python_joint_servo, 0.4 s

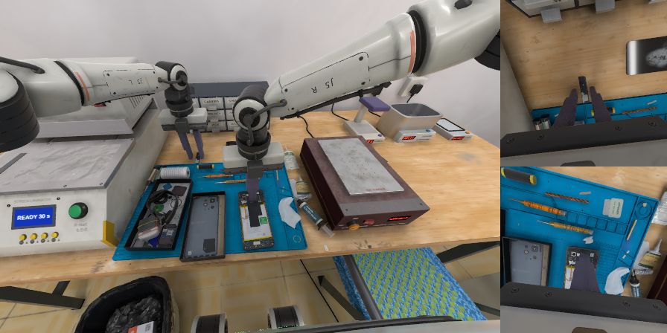R joints 120 11 -124 100 -62 62 69, 421 -37 24, 0 0 -100, 4 -100 0, 0. L joints 103 11 -122 49 -60 78 30, 612 147 20, -1 -1 -100, -2 -100 1, 29. Torso joints 198. Base. Head -5 46. Camera 150 -7 418, 70 -6 -72, -9 -100 0
right.servo_j([2.098, 0.200, -2.160, 1.742, -1.076, 1.076, 1.212])
right.gripper.move(0.000)
left.servo_j([1.806, 0.196, -2.136, 0.861, -1.040, 1.354, 0.518])
left.gripper.move(0.029)
torso.move(0.198)
base.move(0.000, 0.000, 0.000)
head.move(-0.086, 0.799)

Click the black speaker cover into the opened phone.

right.servo_j([2.072, 0.195, -2.181, 1.752, -1.104, 1.043, 1.228])
left.servo_j([1.801, 0.191, -2.135, 0.847, -1.038, 1.358, 0.511])
